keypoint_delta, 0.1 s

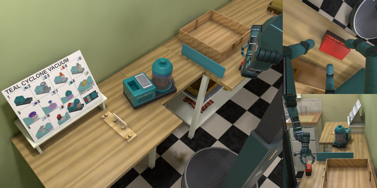R 721 1137 1331, 0 100 0, -71 0 -70, 73, tips 0 -45 152, 39 22 153, -38 22 152. Base. Camera 2096, 0 75 66, 100 0 0

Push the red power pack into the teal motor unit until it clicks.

R500506500497500497504500503t500500500i500500500m499500500 B500500500
